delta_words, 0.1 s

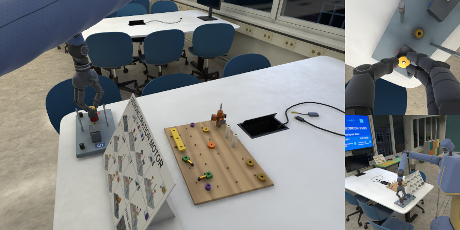R -375 552 899, 0 100 0, -65 0 -76, 15, tips 0 -20 176, 15 18 178, -15 19 178. Base. Camera 650, 0 56 83, 100 1 0

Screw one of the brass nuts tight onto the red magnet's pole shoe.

R right 0 cw 24 close 15t500521491i500484494m500482493 B500500500
